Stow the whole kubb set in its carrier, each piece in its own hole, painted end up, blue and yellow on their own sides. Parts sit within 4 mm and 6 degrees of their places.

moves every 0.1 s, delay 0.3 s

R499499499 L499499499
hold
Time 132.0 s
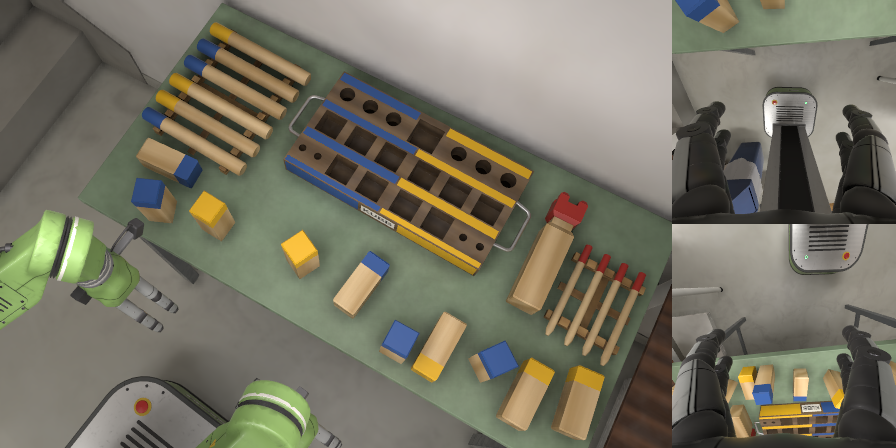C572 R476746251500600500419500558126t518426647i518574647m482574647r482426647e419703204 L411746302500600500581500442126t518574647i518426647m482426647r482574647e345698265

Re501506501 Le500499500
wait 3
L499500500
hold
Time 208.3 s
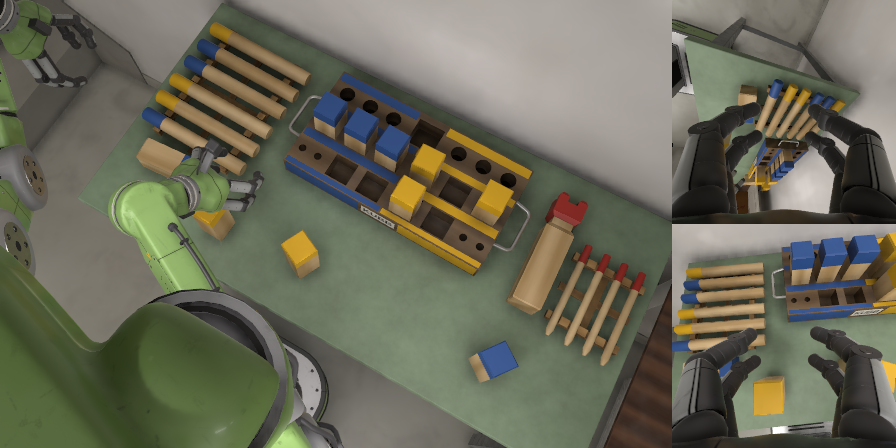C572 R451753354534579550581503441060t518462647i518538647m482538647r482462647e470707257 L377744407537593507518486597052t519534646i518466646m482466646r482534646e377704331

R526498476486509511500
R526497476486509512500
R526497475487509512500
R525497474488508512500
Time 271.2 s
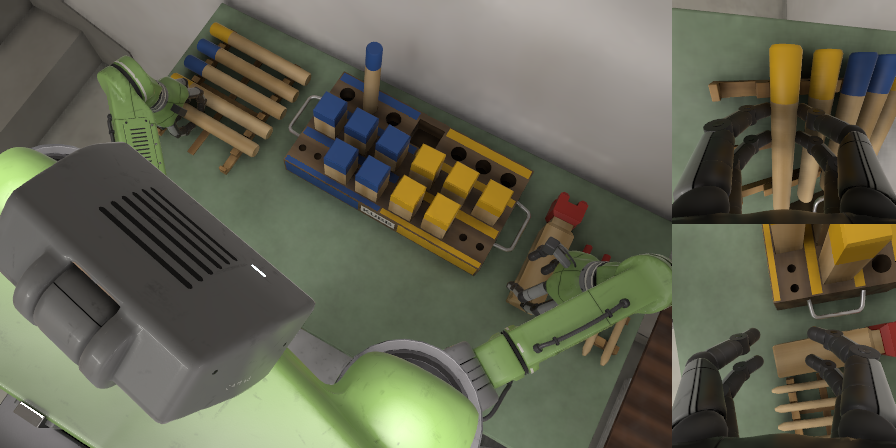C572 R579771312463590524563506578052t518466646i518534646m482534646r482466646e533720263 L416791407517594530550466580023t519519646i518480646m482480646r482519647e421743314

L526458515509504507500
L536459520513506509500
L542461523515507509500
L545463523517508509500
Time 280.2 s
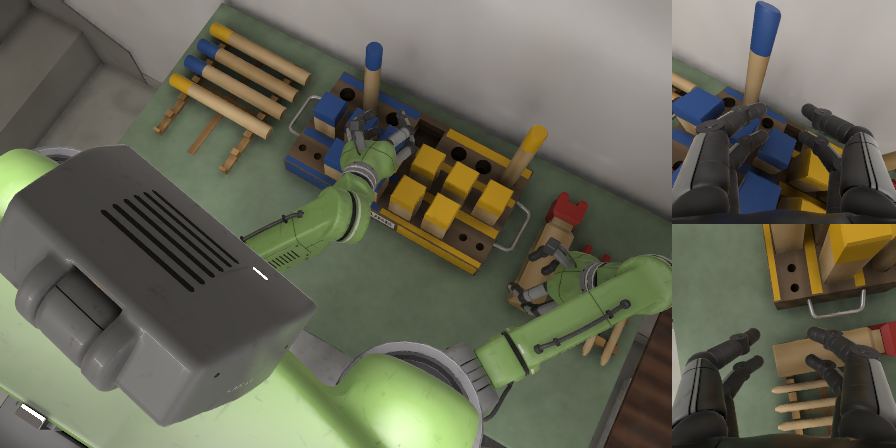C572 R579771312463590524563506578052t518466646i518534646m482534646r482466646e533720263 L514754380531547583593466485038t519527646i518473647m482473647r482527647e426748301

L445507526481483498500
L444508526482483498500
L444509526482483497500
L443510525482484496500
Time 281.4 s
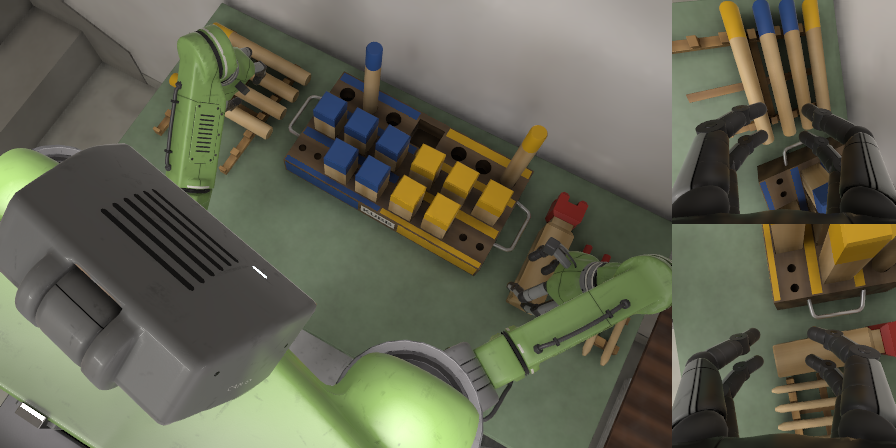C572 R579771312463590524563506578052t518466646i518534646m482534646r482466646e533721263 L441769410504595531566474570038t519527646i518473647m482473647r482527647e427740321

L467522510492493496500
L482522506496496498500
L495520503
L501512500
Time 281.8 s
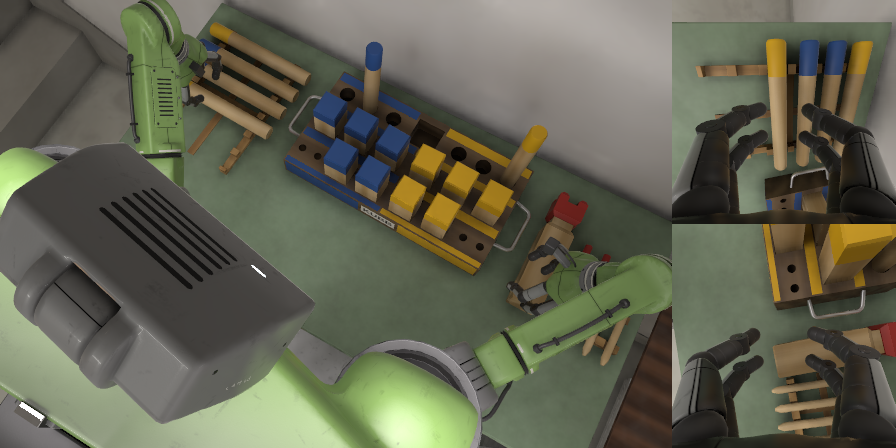C572 R578771312463590524563506578052t518466646i518534646m482534646r482466646e533721263 L422777415509598516554482582038t519527646i518473647m482473647r482527647e422737332

hold
L501499499
L500499500500500500500
hold
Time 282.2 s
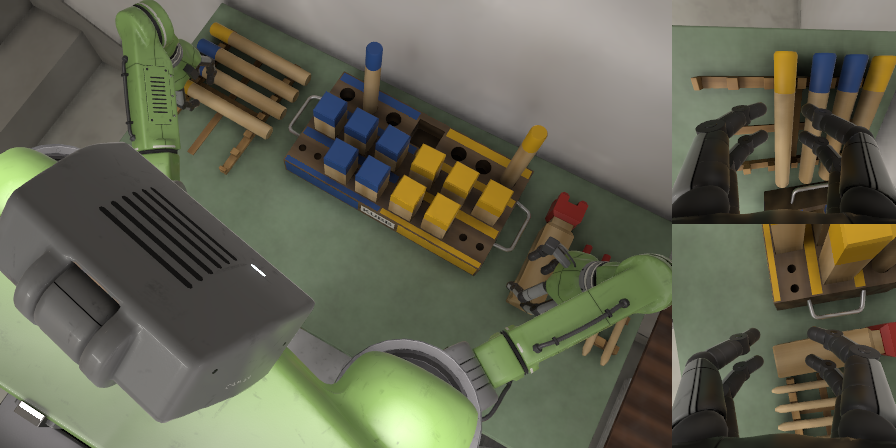C572 R579771312463590524563506578052t518466646i518534646m482534646r482466646e533720263 L421783416509598515552483583038t519527646i518473647m482473647r482527647e421738332

hold
L500499499
hold
L501499498
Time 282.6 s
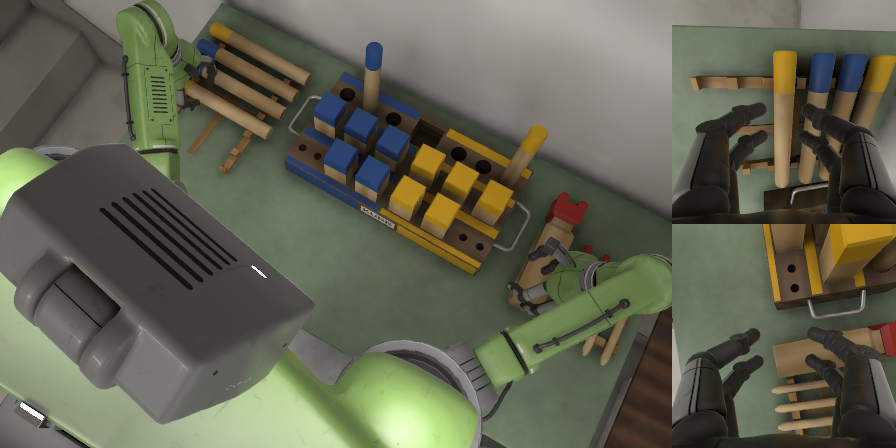C572 R579771312463590524563506578052t518466646i518534646m482534646r482466646e533720263 L421783416509599514552483583038t519527646i518473647m482473647r482527647e421738332

L501499498
hold
hold
L501507500
L501515501
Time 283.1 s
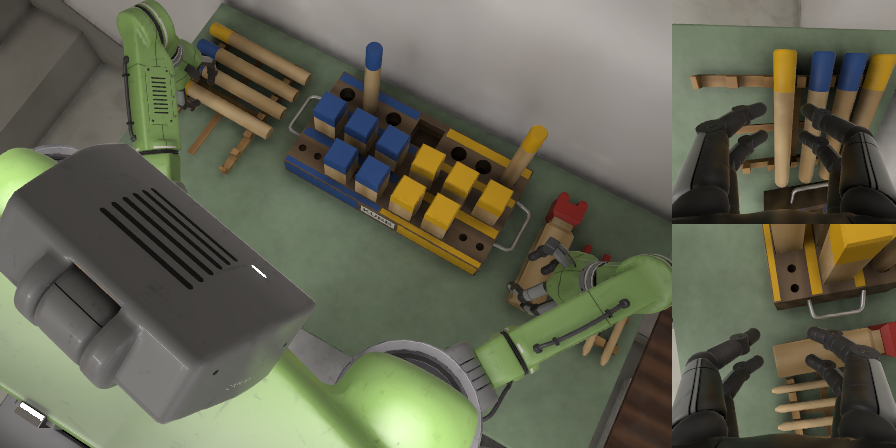C572 R579771312463590524563506578052t518466646i518534646m482534646r482466646e533720263 L421782416509598515552483583038t519527646i518473647m482473647r482527647e422738332

L501520502
L501520502
L501517501
L501512501
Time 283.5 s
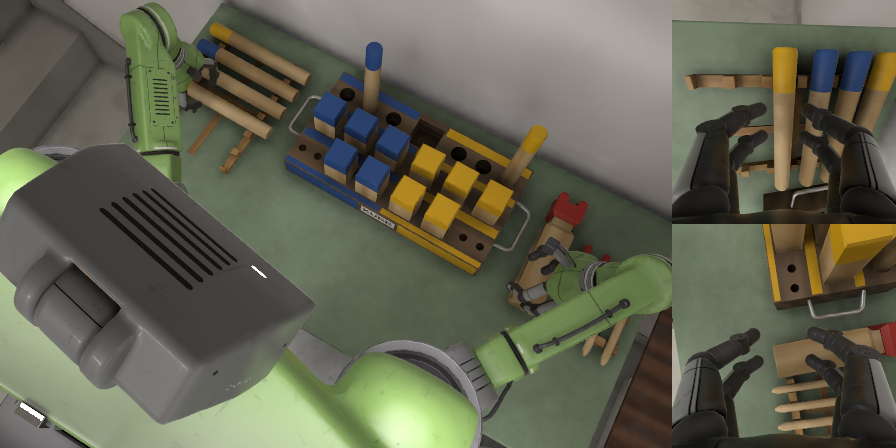C572 R579771312463590524563506578052t518466646i518534646m482534646r482466646e533721263 L422786416509599514552483583038t519527646i518473647m482473647r482527647e422739332

L500505501
hold
hold
Lt500498500i500503500m500503500r500496500
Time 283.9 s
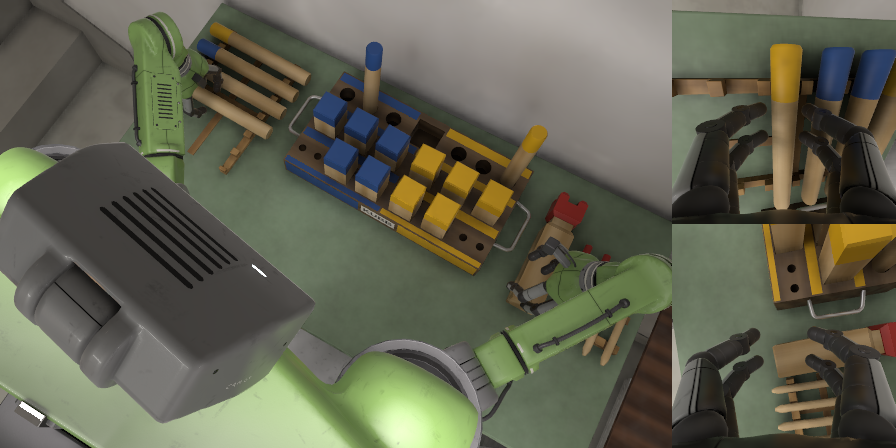C572 R579771312463590524563506578052t518466646i518534646m482534646r482466646e533720263 L423793418509599514552483583038t519527646i518473647m482473647r482527647e422740332

Lt500492500i500509500m500509500r500494500
L499499499500501500500t500490500i500511500m500511500r500494500
Lt500495501i500506500m500506500r500494500
Lt500499499i500503499m500503499r500497499
L500500499t500490496i500515494m500515494r500484494
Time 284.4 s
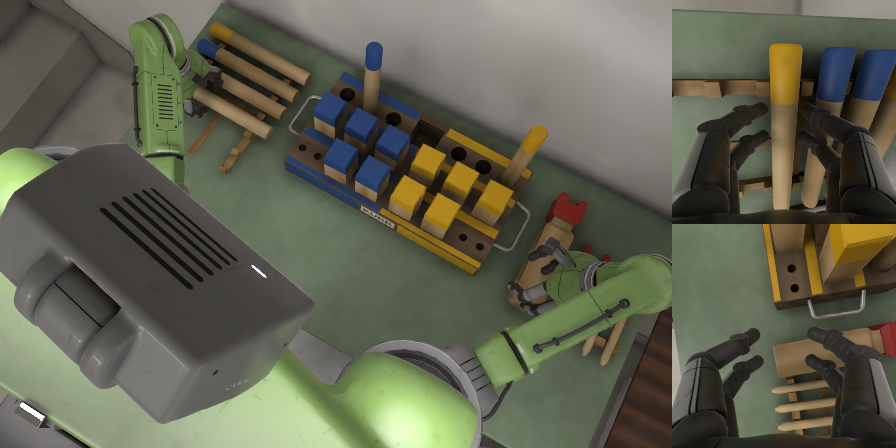C572 R579771312463590524563506578052t518466646i518534646m482534646r482466646e533720263 L422793418509599515552483583028t519522647i518478647m482478647r482523647e422740332

Lt500481492i500527488m500526488r500473488
Lt500476489i500534483m500533483r500466483
L500497499t500476489m500533483r500466483
L500490499
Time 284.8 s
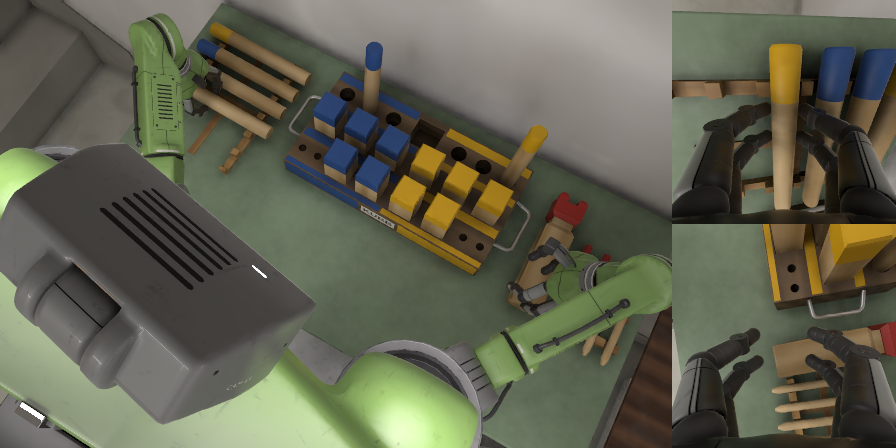C572 R579771312463590524563506578052t518466646i518534646m482534646r482466646e533721263 L422793418509599514553483583025t519521647i518480647m482480647r482521647e422740332

L500480500
L503470501502500500500
L508463503504501502500
L519460508507503505500
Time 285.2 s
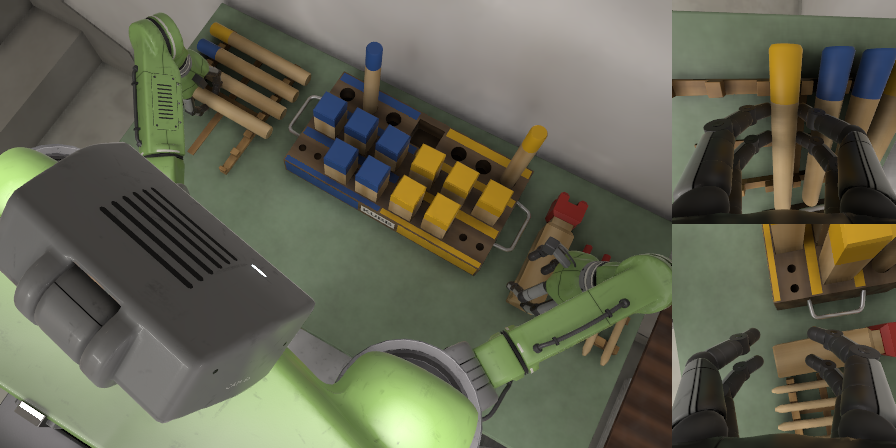C572 R579771312463590524563506578052t518466646i518534646m482534646r482466646e533720263 L422792418509599514553483583023t519520646i518480646m482481646r482520646e422740332

L531458513512506507500
L540459516515507509500
L544462516517507509500
L547464515519508509500
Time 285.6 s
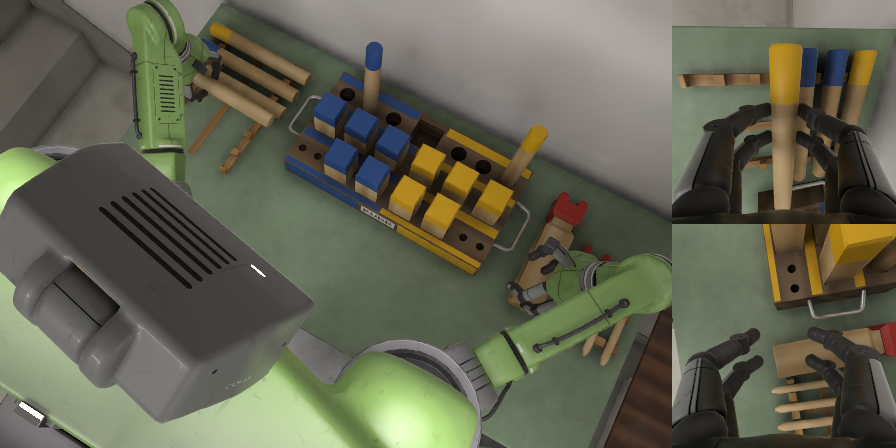C572 R578771312463590524563506578052t518466646i518534646m482534646r482466646e533720263 L426778420506598520555480581023t519520646i518480646m482481646r482520646e424738333

L548465514520508509500
L548467512520508508500
L548467510521509508500
L549469507521509508500
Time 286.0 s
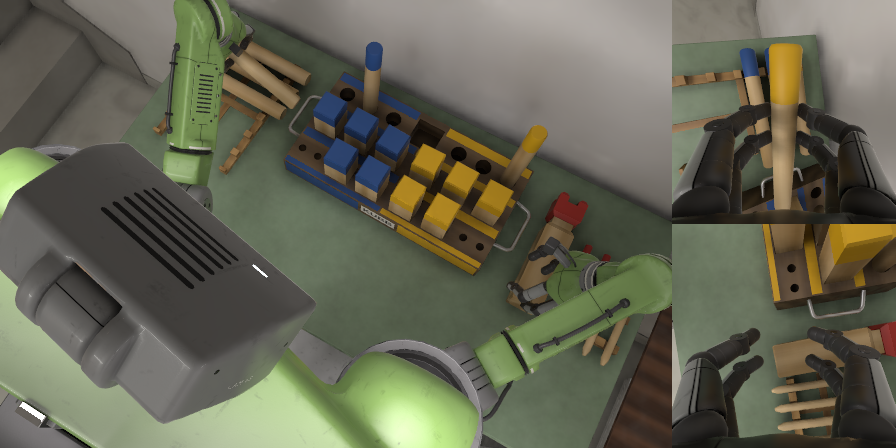C572 R579771312463590524563506578052t518466646i518534646m482534646r482466646e533720263 L444762427497590543567470568023t519520646i518480646m482481646r482520646e431737332

L551469505520510507500
L552470502520510507500
L552470498520511507500
L552472493520511507500
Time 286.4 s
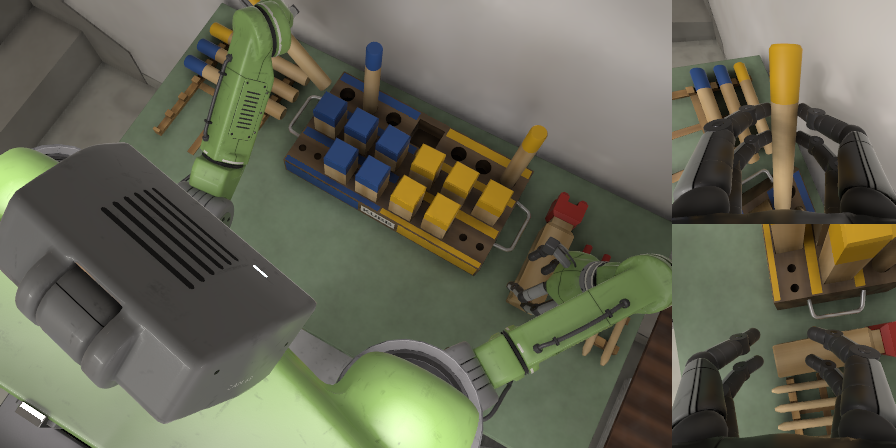C572 R579771312463590524563506578052t518466646i518534646m482534646r482466646e533720263 L467746433493570571580462546023t519520646i518480646m482481646r482520646e440738329

L551474489519512506500
L551476483517513506500
L550478477516513506500
L549481471515513505500
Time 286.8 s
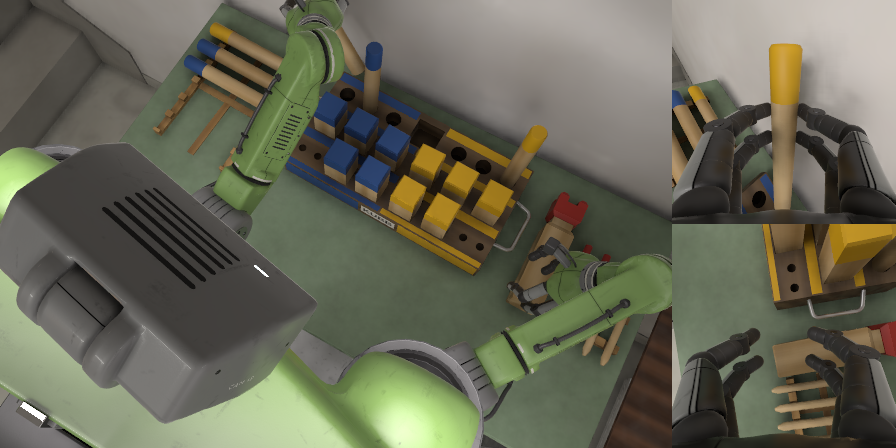C572 R579771312463590524563506578052t518466646i518534646m482534646r482466646e533720263 L487735433497550586589461526023t519520646i518480646m482481646r482520646e445738326

L548486467514514505500
L547491463512514506500
L546495461511514506500
L544501459510514505500
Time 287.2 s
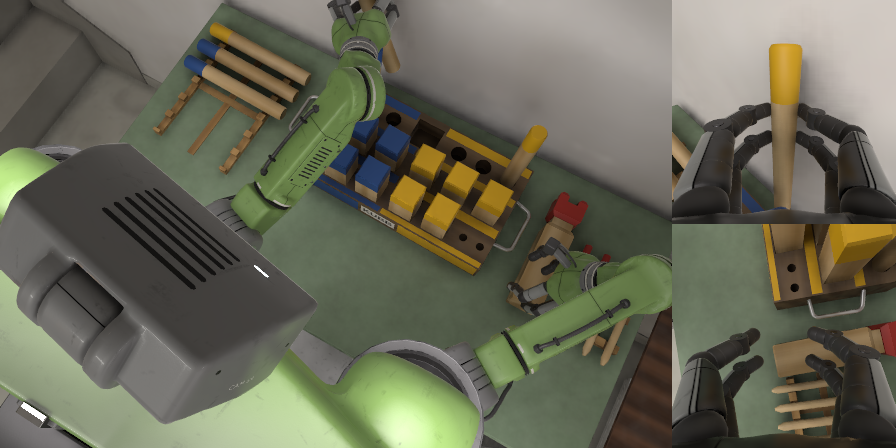C572 R579771312463590524563506578052t518466646i518534646m482534646r482466646e533720263 L509725425510529595594466500023t519520646i518480646m482481646r482520646e449740321

L543505458510515505500
L542508456509515505500
L541510456509515505500
L540512456508515504500
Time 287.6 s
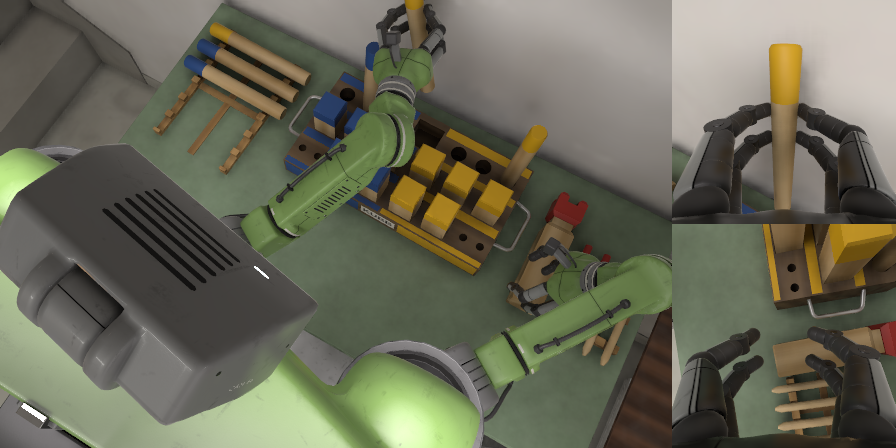C572 R579771312463590524563506578052t518466646i518534646m482534646r482466646e533720263 L532723407529514595594478474023t519520646i518480646m482481646r482520646e450742313

L538515456508514504500
L535517458508514504500
L532519462507513504500
L525521470505510503500
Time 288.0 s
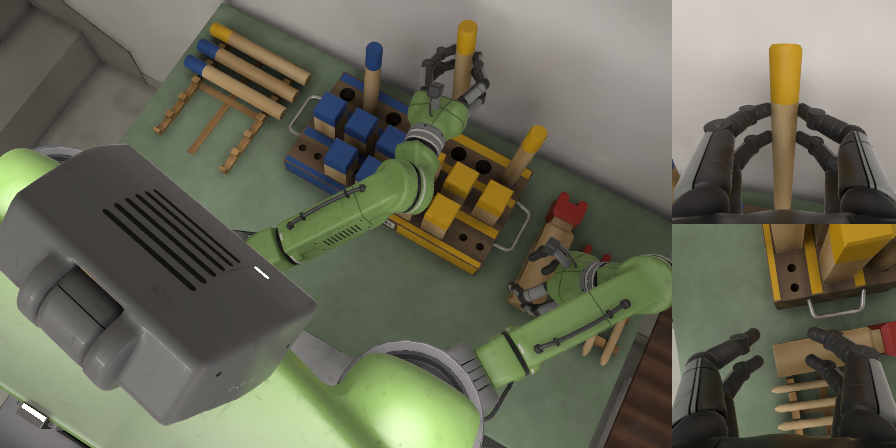C572 R579771312463590524563506578052t518466646i518534646m482534646r482466646e533720263 L551727388548505588587489453023t519520646i518480646m482481646r482520646e450744309

L517522478503507502500
L508522489502504501500
L502518496501502501500
L498511500
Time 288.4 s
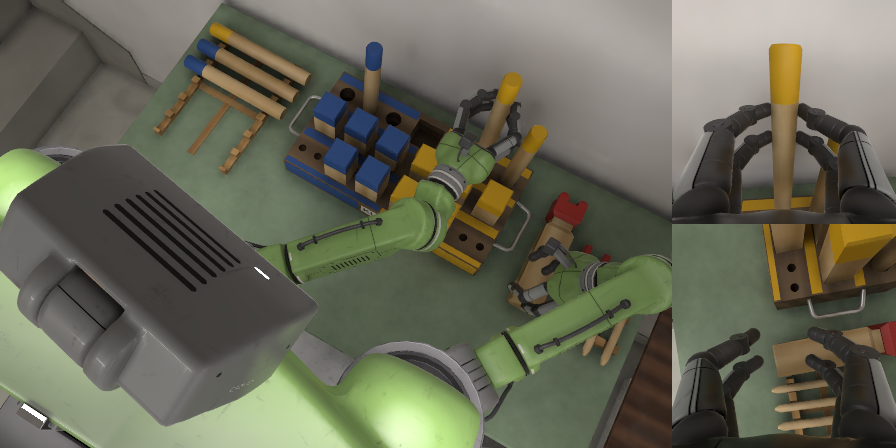C572 R579771312463590524563506578052t518466646i518534646m482534646r482466646e533721263 L564736373561500579579499439023t519520646i518480646m482481646r482520646e451745306

hold
L498499500
hold
hold
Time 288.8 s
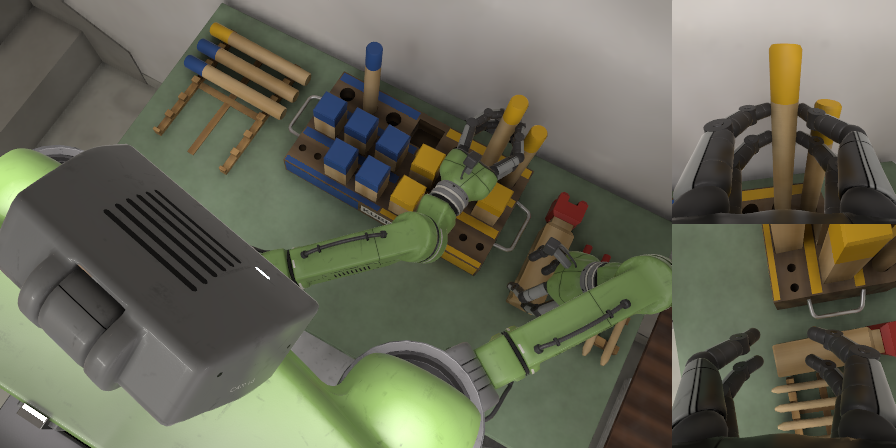C572 R579771312463590524563506578052t518466646i518534646m482534646r482466646e533720263 L566742371563500578578500437023t519520646i518480646m482481646r482520646e451745306

hold
L498499500m500532485r500466483
hold
L497499500
L498499500
hold
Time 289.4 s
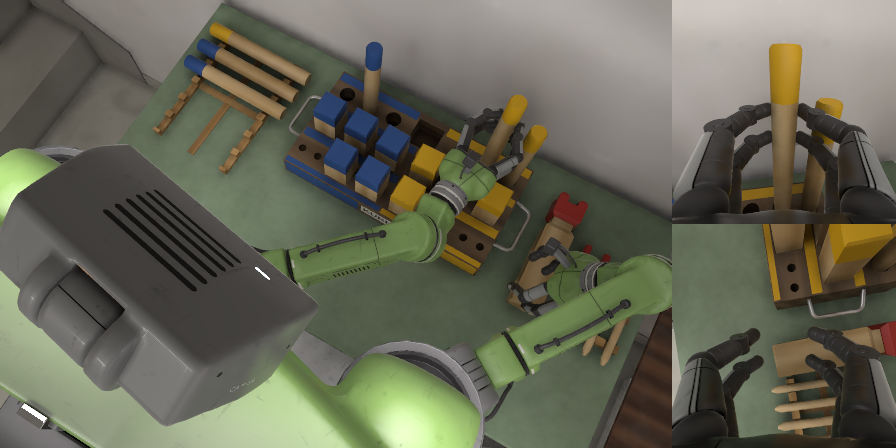C572 R579771312463590524563506578052t518466646i518534646m482534646r482466646e533720263 L566742371563500578578500437023t519520646i518480646m482481646r482520646e451746306

hold
L498502500
L498505501
L498506501
L499505500
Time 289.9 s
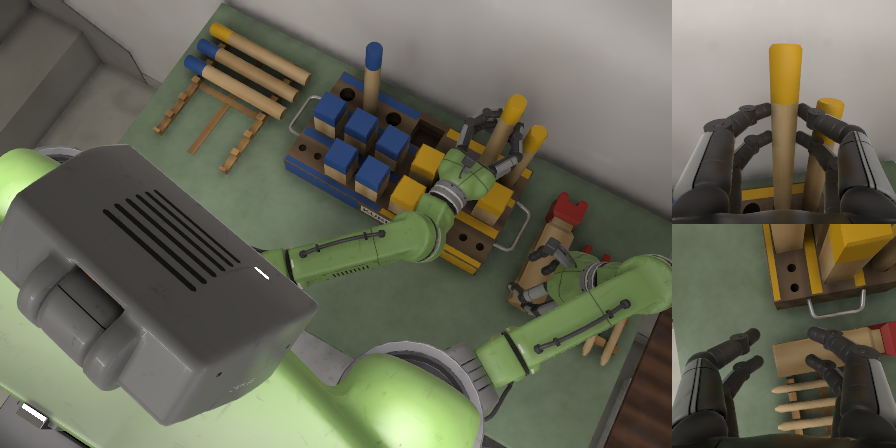C572 R579771312463590524563506578052t518466646i518534646m482534646r482466646e533720263 L566742371563500578578500437023t519520646i518480646m482481646r482520646e450746306

L499506500
L499506500
L498508500
L498510499
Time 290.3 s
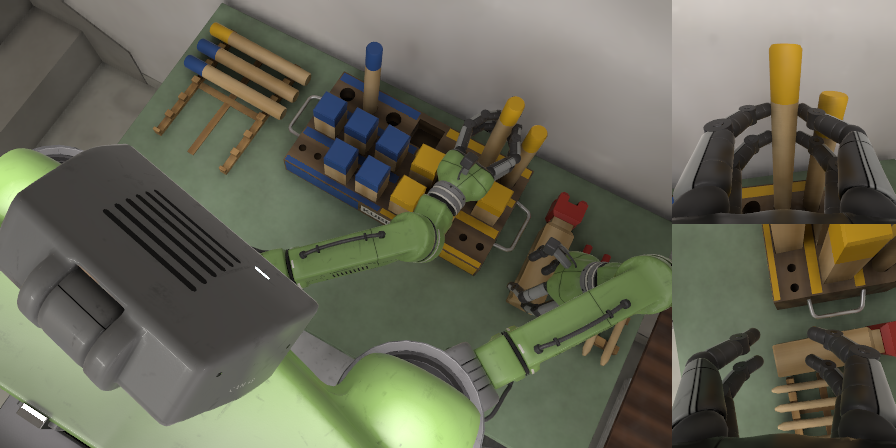C572 R579771312463590524563506578052t518466646i518534646m482534646r482466646e533720263 L565745372563500578578500437023t519520646i518480646m482481646r482520646e450746306

L498512499
L499512499
L499512500
L498511500
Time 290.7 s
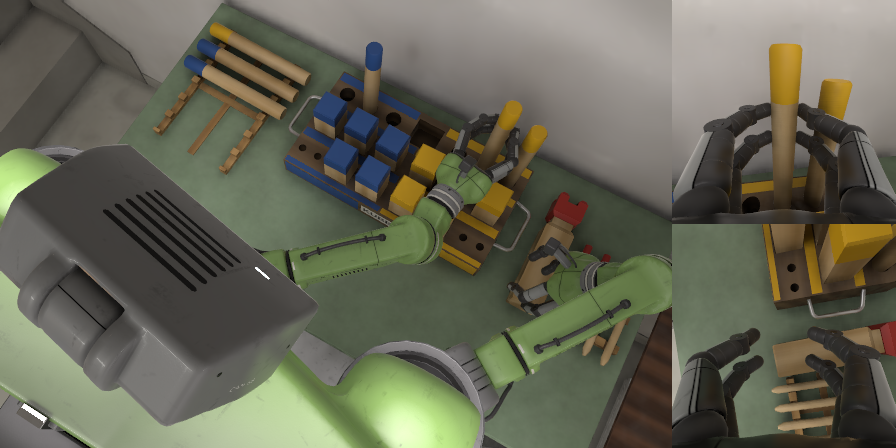C572 R579771312463590524563506578052t518466646i518534646m482534646r482466646e533720263 L565750372563500578578500437023t519520646i518480646m482481646r482520646e450746306

L498507500
L499505500
hold
hold
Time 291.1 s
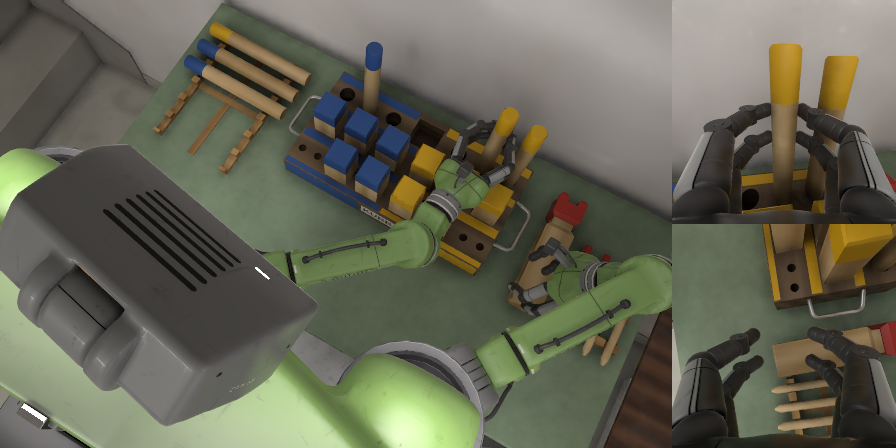C572 R579771312463590524563506578052t518466646i518534646m482534646r482466646e533721263 L565754372563500578578500437023t519520646i518480646m482481646r482520646e451747306

hold
Lt500487495i500518493m500517494r500482493
Lt500501500i500501500m500501500r500499500
Li500499500m500499500r500501500
Lt500501500i500499500m500499500r500501500
Lt500501500i500499500m500499500r500501500
Lt500502500i500498500m500498500r500502500
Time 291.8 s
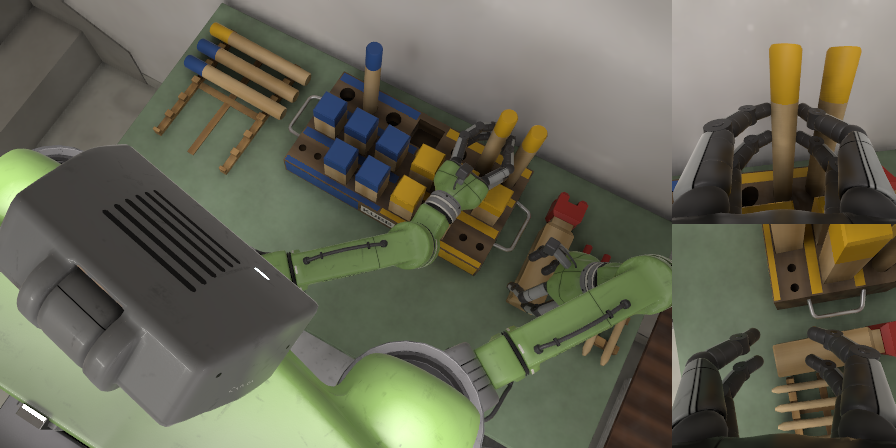C572 R579771312463590524563506578052t518466646i518534646m482534646r482466646e533720263 L565756372563500578578500437028t519522646i518478647m482479647r482522647e451747306

Lt500505500i500494500m500494500r500505500
Li500495500m500495500
Lt500502500i500497500r500502500
Lm500499500
L495497495
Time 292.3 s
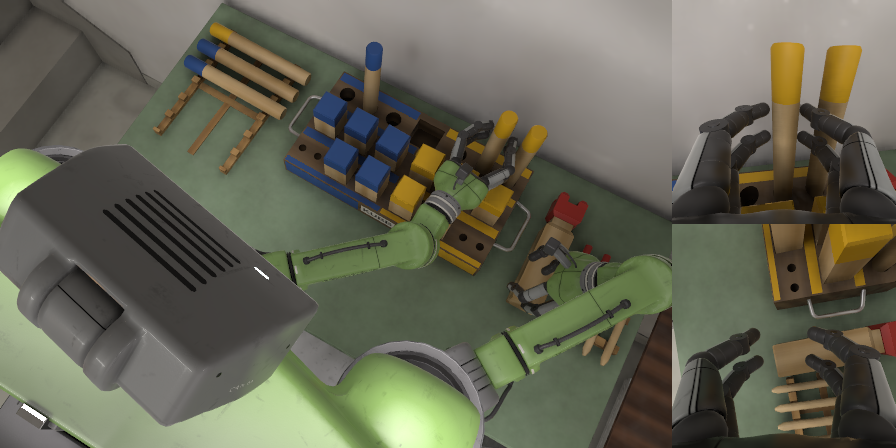C572 R579771312463590524563506578052t518466646i518534646m482534646r482466646e533720263 L565756372563500578578500437037t519527647i518474647m482474647r482527647e451747306

L489494488
L480491482499499499500
L472489481497498499500
L462489489493494498500
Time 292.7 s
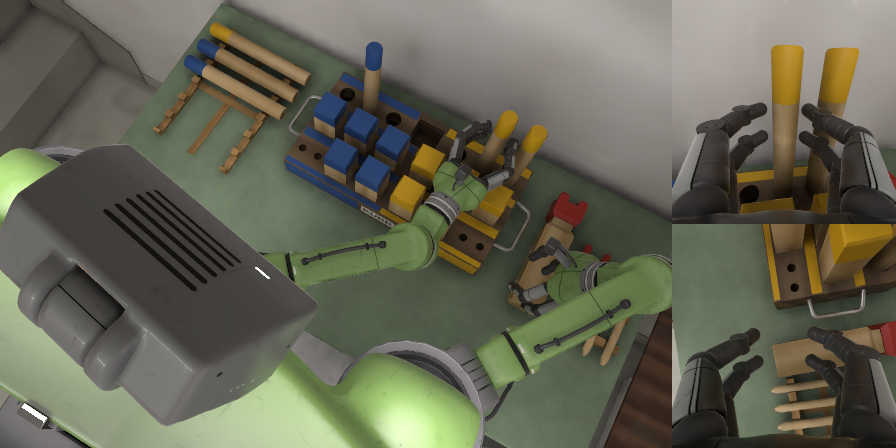C572 R579771312463590524563506578052t518466646i518534646m482534646r482466646e533720263 L564755371563500578578500437038t519527647i518473647m482473647r482527647e450747306

L453491503488489497500
L448495516484486496500e475503497
L447498525482484496500e480502499
L448499530481483497500e486500500
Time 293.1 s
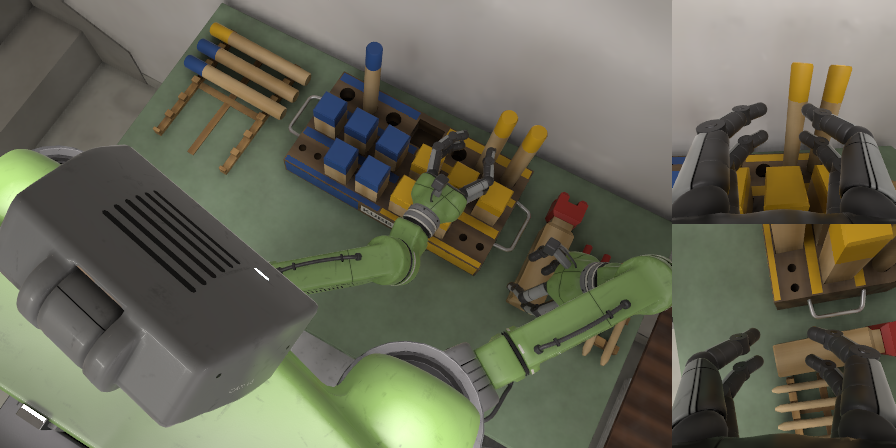C572 R579771312463590524563506578052t518466646i518534646m482534646r482466646e533720263 L552751365559505581581494441038t519527647i518473647m482473647r482527647e440749303

L449500531480483497500e490498500
L449502532481483496500
L448502532481483496500
L448502532481483496500
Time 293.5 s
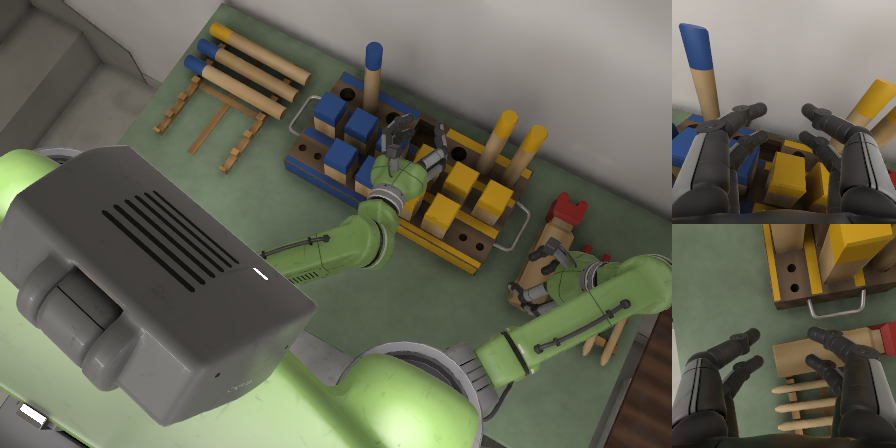C572 R579771312463590524563506578052t518466646i518534646m482534646r482466646e533721263 L527751377539528588591476467038t519527647i518473647m482473647r482527647e429749302

L448503532481483496500
L448504532481483495500
L447505532481483495500
L446506530481484495500
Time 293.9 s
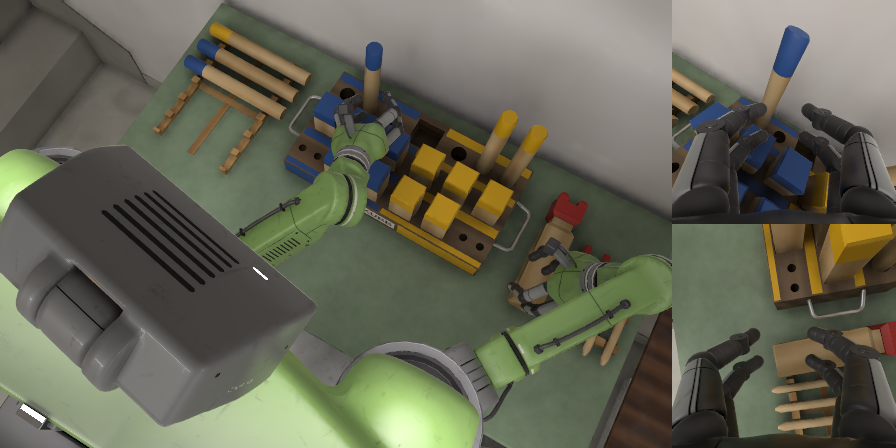C572 R579771312463590524563506578052t518466646i518534646m482534646r482466646e533721263 L505753390522549584594465496038t519527647i518473647m482473647r482527647e428748302

L446507529481484495500
L445509528481484494500
L445510528482485494500
L445512526482486493500
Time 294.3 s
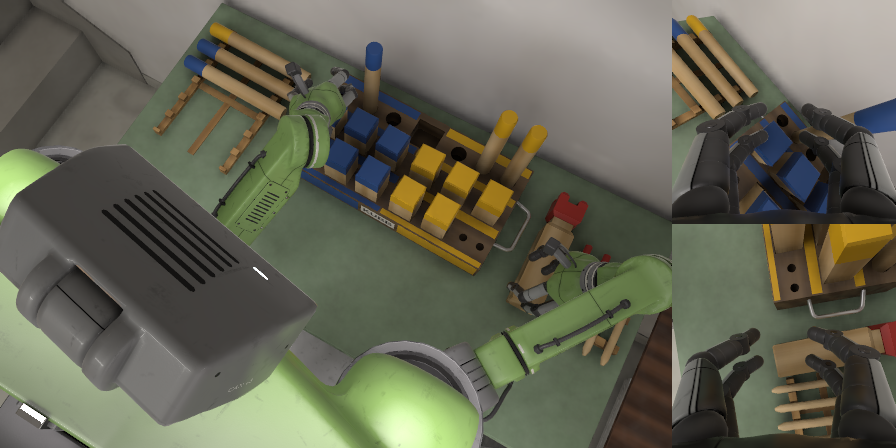C572 R579771312463590524563506578052t518466646i518534646m482534646r482466646e533721263 L486756401510567573589461523038t519527647i518473647m482473647r482527647e429746305

L444513525483486493500
L443514524483486492500
L443515522483487492500
L445516520484488491500
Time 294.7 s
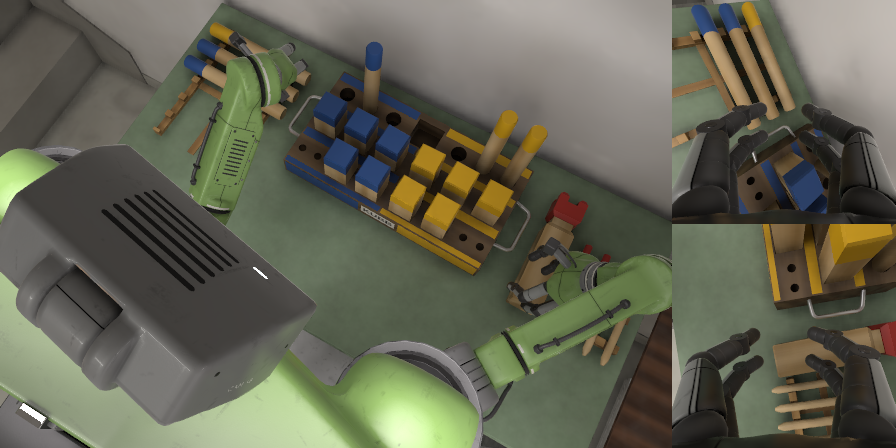C572 R579771312463590524563506578052t518466646i518534646m482534646r482466646e533721263 L460763413505585552576463554038t519527647i518473647m482473647r482527647e431743316

L447518519485489491500
L453520517487490492500
L463522514489492494500
L477523510493495496500
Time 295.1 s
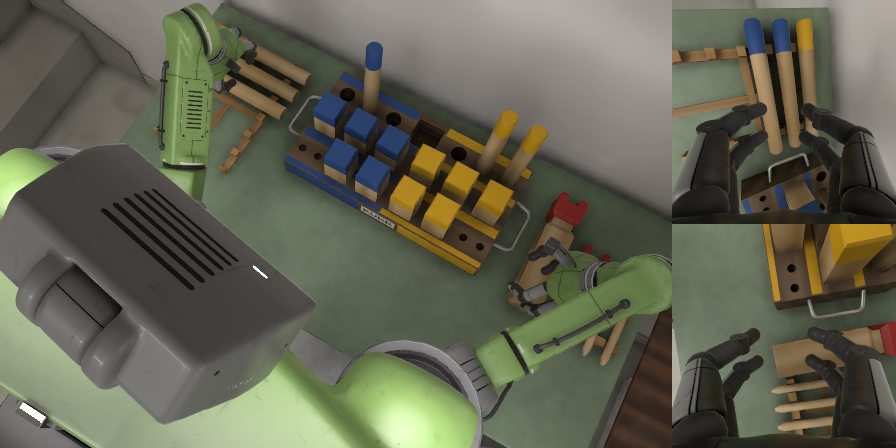C572 R579771312463590524563506577052t518466646i518534646m482534646r482466646e533721263 L438770421510594531560469574038t519527647i518473647m482473647r482527647e426739330

L491521507
L500516503
hold
L501501499
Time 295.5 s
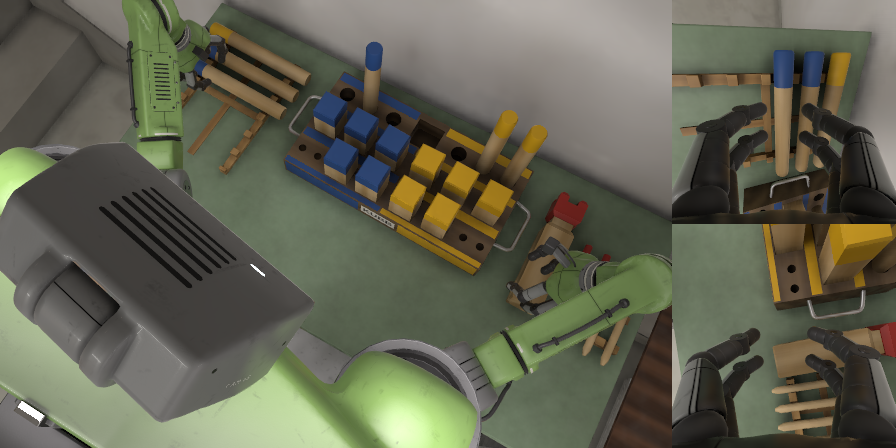C572 R578771312463590524563506578052t518466646i518534646m482534646r482466646e533721263 L427779426515597521552474582038t519527647i518473647m482473647r482527647e422737337

hold
hold
hold
hold
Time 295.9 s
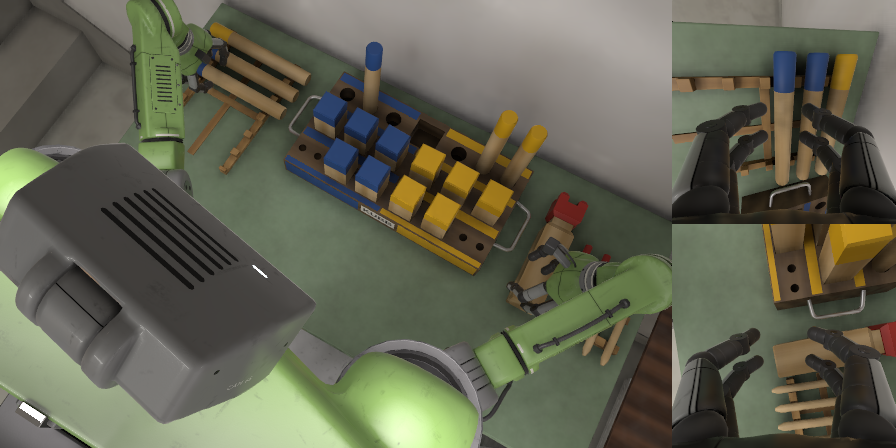C572 R579771312463590524563506578052t518466646i518534646m482534646r482466646e533721263 L427782426514597522552474582038t519527647i518473647m482473647r482527647e422738337

hold
L501500498
hold
L500499499
hold
L499500500
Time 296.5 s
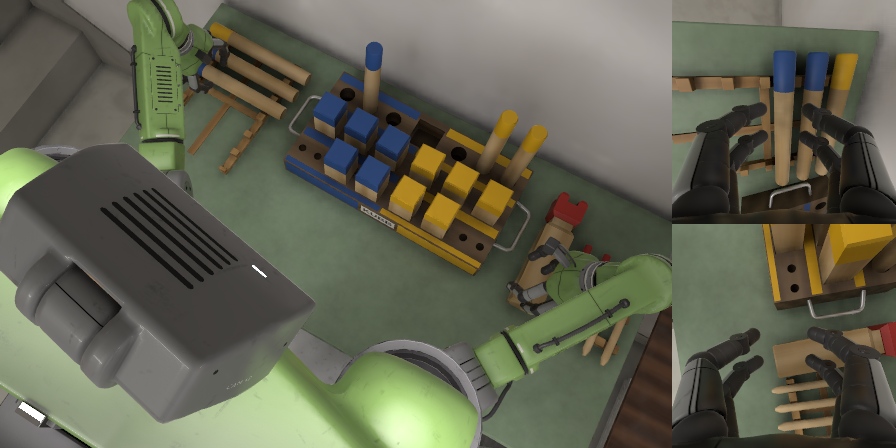C572 R579771312463590524563506578052t518466646i518534646m482534646r482466646e533721263 L428782426514597522552474582038t519527647i518473647m482473647r482527647e422738337

L501507501
L502515502
L502520503
L502520504
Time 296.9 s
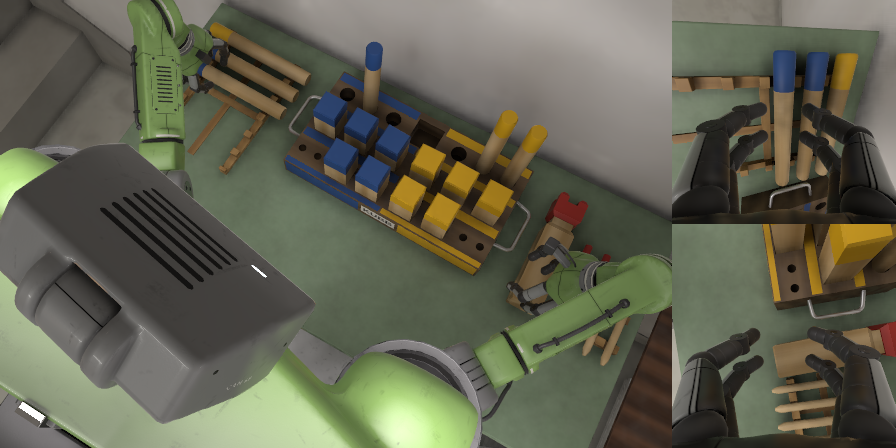C572 R579771312463590524563506578052t518466646i518534646m482534646r482466646e533721263 L428782427514597522552474582038t519527647i518473647m482473647r482527647e422738337

L502517503
L502512502
hold
L500501499
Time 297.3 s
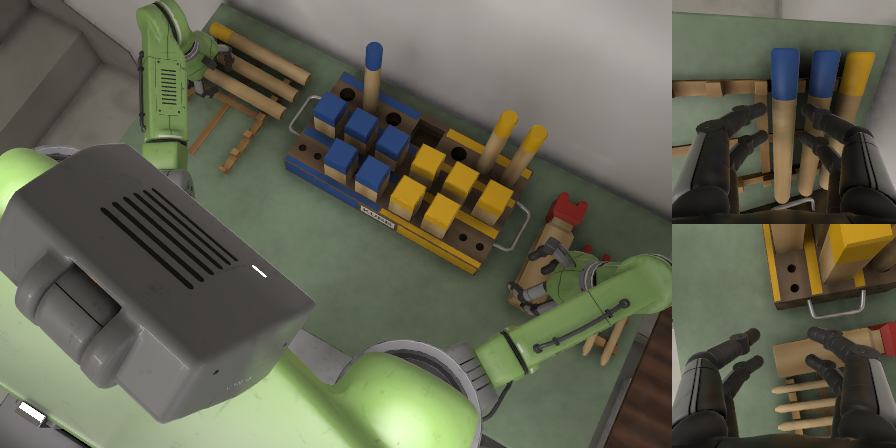C572 R579771312463590524563506578052t518466646i518534646m482534646r482466646e533721263 L429791428514597522552474582038t519527647i518473647m482473647r482527647e423739338

hold
hold
Lt500497500i500503500m500503500r500496500
Lt500492500i500509500m500509500r500494500
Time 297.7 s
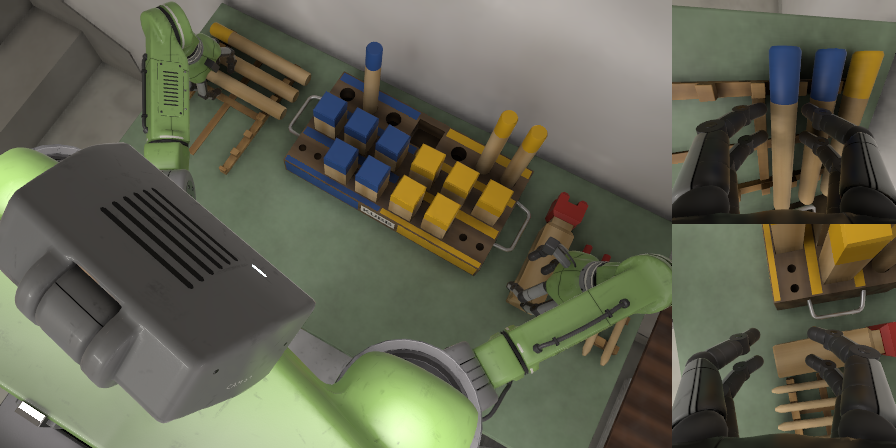C572 R579771312463590524563506578052t518466646i518534646m482534646r482466646e533721263 L429793429514597522552474582038t519527647i518473647m482473647r482527647e423740338

Lt500490500i500506500m500510500r500494500
Lt500495500i500506500m500505500r500494500
Lt500499499i500502499m500502499r500498499
Lt500490496i500515494m500515494r500486495
Lt500481492i500527488m500527488r500474489
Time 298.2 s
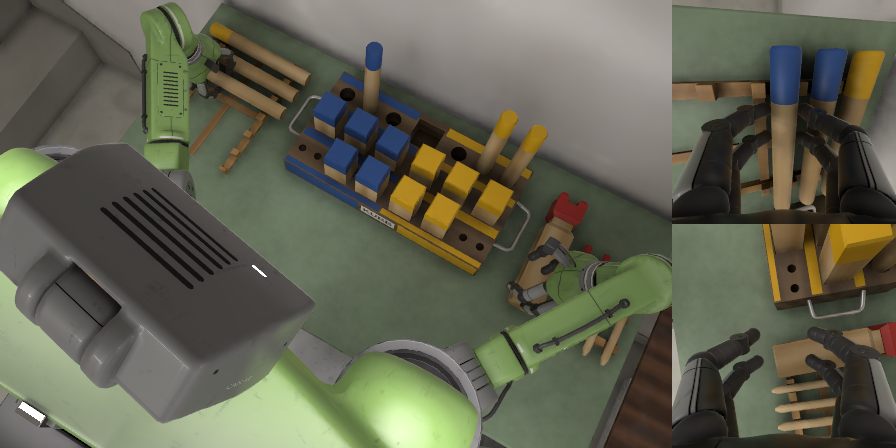C572 R579771312463590524563506578052t518466646i518534646m482534646r482466646e533721263 L429793429514597522552474581027t519521647i518478647m482479647r482522647e423740338

Lt500475489i500535483m500535483r500466483
L500497499
L500489499
L500479500i500533484m500533484
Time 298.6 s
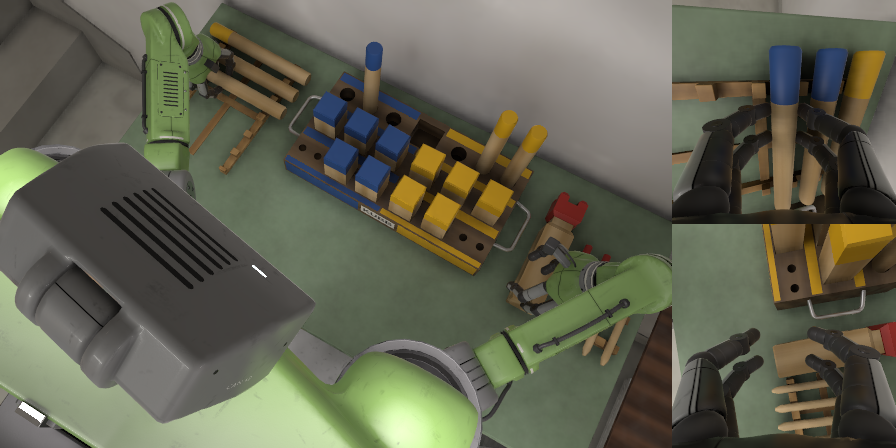C572 R579771312463590524563506578052t518466646i518534646m482534646r482466646e533721263 L429793429514597522552474582024t519520646i518480646m482480646r482520647e423740338

L504468500503499502500
L509463500507497504500
L518462500515495509500
L527464501522493512500
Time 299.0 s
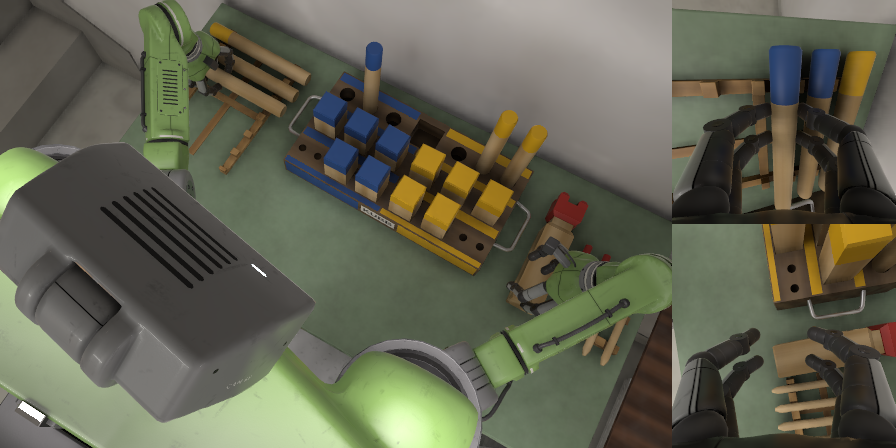C572 R579771312463590524563506578052t518466646i518534646m482534646r482466646e533721263 L429789429514597522552474581023t519520646i518480646m482481646r482520646e423739338

L533468499528493514500
L533473497531493514500
L532478495532495513500
L531481494533497512500
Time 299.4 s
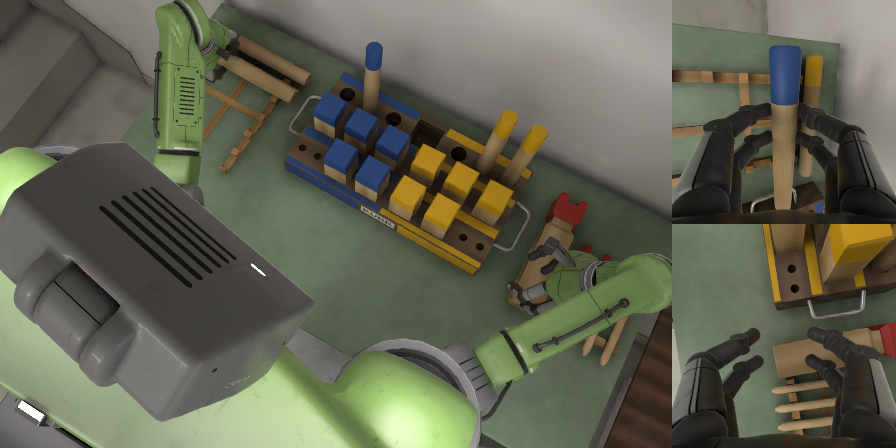C572 R578771312463590524563506578052t518466646i518534646m482534646r482466646e533721263 L437772430498589546550461577023t519520646i518480646m482481646r482520646e429742327

L529485492534500511500
L527487490535504511500
L526489488535507511500
L525491487534510511500
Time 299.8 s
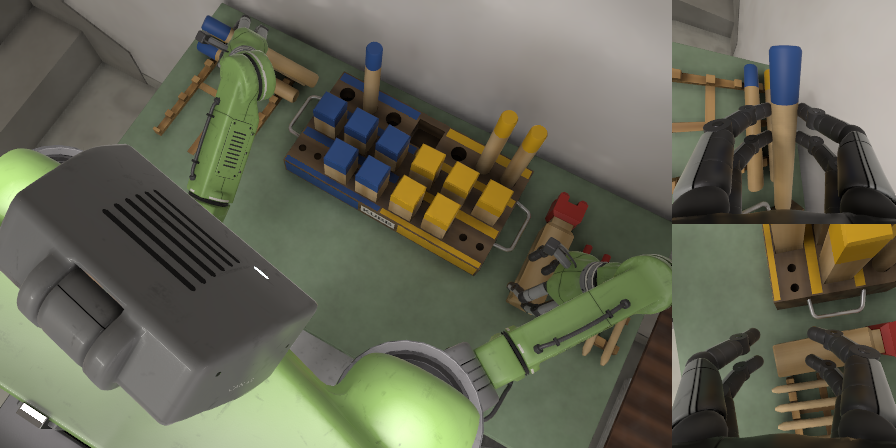C572 R579771312463590524563506578052t518466646i518534646m482534646r482466646e533721263 L450762429479557580555439558023t519520646i518480646m482481646r482520646e430748311

L523491487533513511500
L522491487532516512500
L522491488528519512500
L521492488525520512500
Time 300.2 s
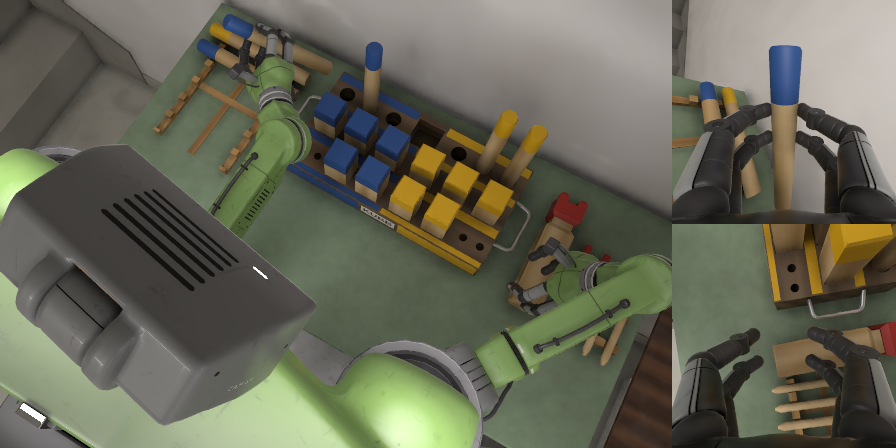C572 R579771312463590524563506578052t518466646i518534646m482534646r482466646e533721263 L461756425483509598569430519023t519520646i518480646m482481646r482520646e425751301

L520492489522520511500
L520492491519520512500
L520491492517521512500
L520491494515523513500
